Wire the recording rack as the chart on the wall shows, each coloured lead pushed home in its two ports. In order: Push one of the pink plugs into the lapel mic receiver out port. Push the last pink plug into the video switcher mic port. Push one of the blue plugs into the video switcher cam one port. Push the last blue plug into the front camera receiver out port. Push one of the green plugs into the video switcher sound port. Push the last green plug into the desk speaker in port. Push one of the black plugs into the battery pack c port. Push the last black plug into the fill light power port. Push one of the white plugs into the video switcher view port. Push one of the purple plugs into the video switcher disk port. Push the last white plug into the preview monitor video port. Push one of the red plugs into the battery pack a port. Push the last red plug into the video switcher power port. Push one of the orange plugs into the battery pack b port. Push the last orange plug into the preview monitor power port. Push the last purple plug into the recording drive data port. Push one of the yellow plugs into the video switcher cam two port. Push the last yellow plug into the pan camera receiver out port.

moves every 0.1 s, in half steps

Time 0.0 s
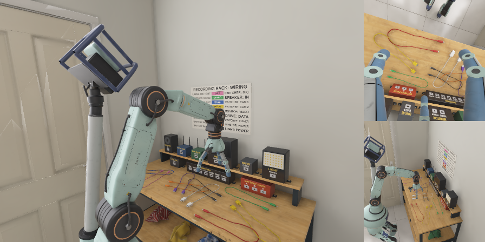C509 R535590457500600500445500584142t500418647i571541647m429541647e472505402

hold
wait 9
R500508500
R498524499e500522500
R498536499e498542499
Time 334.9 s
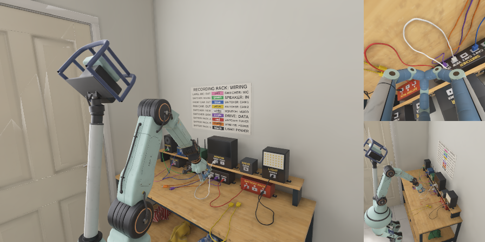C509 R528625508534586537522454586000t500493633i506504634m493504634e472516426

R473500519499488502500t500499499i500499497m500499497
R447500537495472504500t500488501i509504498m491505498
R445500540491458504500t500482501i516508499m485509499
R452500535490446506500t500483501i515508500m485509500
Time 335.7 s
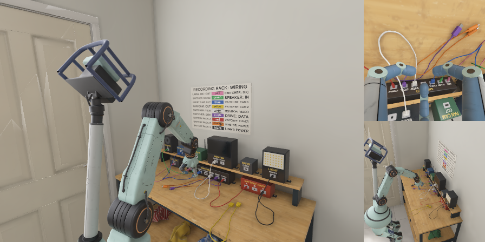C509 R506625523499594535452469582036t500474633i523512632m477513633e474520433

R456500537482416499500t500501500i499500500m501500500
R457502535484418496500
R455504534486416492500
R455506534487418490500
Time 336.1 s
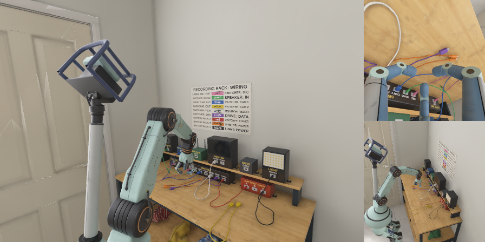C509 R496626530486597517411480540034t500475633i522513632m478513633e476526444

R455510534488418489500
R453516533491418488500
R452522535495418485500
R451532534496418484500
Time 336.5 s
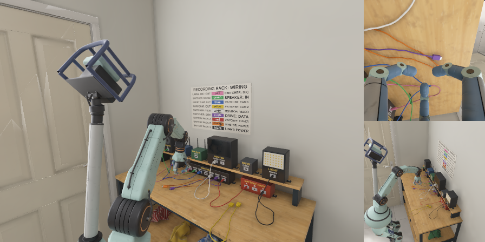C509 R486630537490600503402491480034t500475633i522513632m478513633e473534456

R452540532497422485500
R454552532501430487500
R461558528502446488500
R474556517501472494500
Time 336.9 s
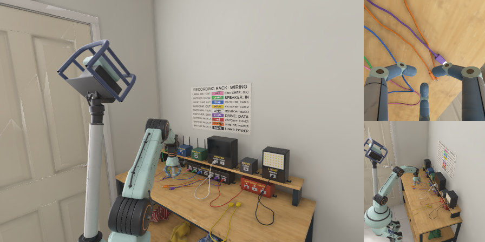C509 R477642543500600500422500438034t500475633i522513632m478513633e468541465

R489544507
R497522501
hold
R500500500
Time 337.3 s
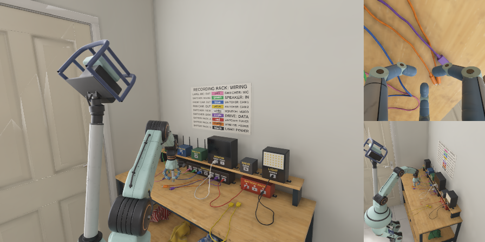C509 R476646544500600500422500437034t500475633i522513632m478513633e467544467

hold
R505506503t500501499i499499499m501499499
R521526507t500505498i494496497m506496497
R532542509t500501499i498499499m502499499
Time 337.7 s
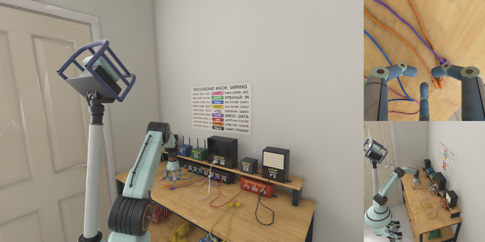C509 R479650545500600500422499437028t500478632i519511631m481511631e468546468

R519542506t500506497i492496496m508496496
R505532503t500499501i500500501m500500501
R500522500i502501502m498501502
R500514500
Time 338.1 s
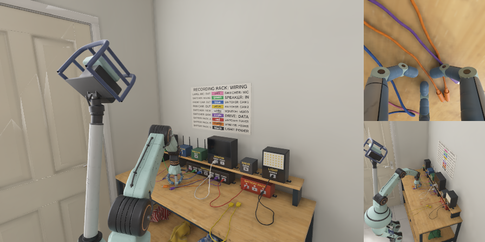C509 R481656545500600500422499438026t500478632i518510631m482510632e470550471

R500510500
R500506500
hold
Ri502501501
